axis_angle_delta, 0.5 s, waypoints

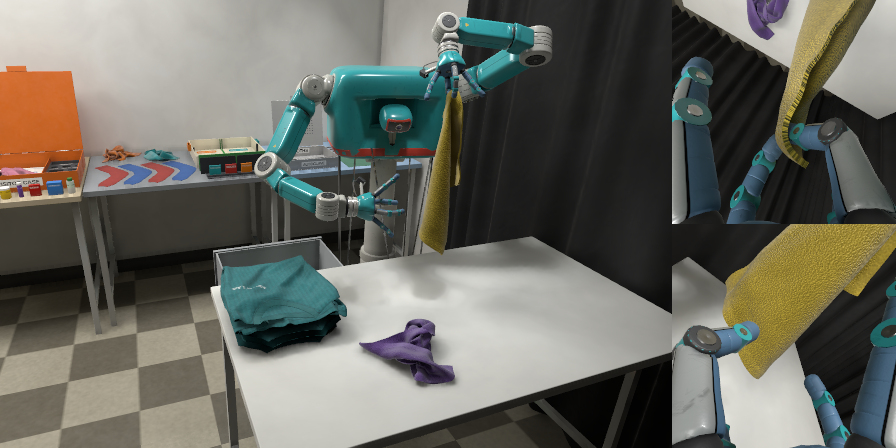R 422 -61 1091, 1 100 -3, 100 -1 0, 58, tips 0 -36 123, 96 0 109, 0 36 123, -93 0 111. L 410 80 1418, 57 0 -82, -81 11 -57, 0, tips 0 7 119, 76 0 122, 0 -7 120, -83 0 119. Base. Camera 1773 -472 1615, -91 15 -39, 15 99 3

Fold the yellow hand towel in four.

right gripper: 5.8; thumb: 0.0 0.0 0.0; index: 0.0 0.0 0.0; middle: 0.0 0.0 0.0; ring: -0.4 0.0 -0.4
left position: 0.0 0.0 0.0; gripper: 0.0; thumb: 0.0 -1.5 -1.1; index: 0.0 0.0 0.0; middle: 0.0 2.5 -2.0; ring: -0.2 0.0 -0.1
base: 0.0 0.0 0.0
